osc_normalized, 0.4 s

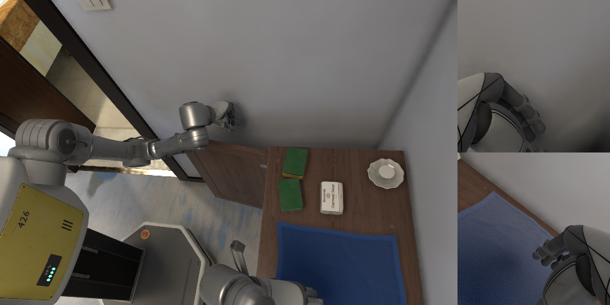R 669 -12 913, 0 0 -100, 100 0 0, 104, tips 9 -10 133, 25 112 135, 7 113 135, -11 113 131. L 440 529 803, 19 -4 -98, -20 -98 0, 17, tips 15 -30 135, 25 -64 136, 6 -62 136, -11 -65 131. Camera 685 -45 1698, -24 44 -86, 97 15 -19

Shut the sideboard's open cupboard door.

[0.000, 0.000, 0.000, 0.000, 0.000, 0.000, -1.00, 0.000, 0.000, 0.000, 0.000, 0.000, 0.000, 0.000, 0.000, 0.000, 0.000, 0.000, 0.000, -0.007, 0.009, -0.230, -0.010, 0.029, 0.154, 0.91, 0.008, -0.043, 0.000, 0.000, 0.009, 0.000, 0.000, 0.000, 0.000, 0.000, 0.010, 0.000]
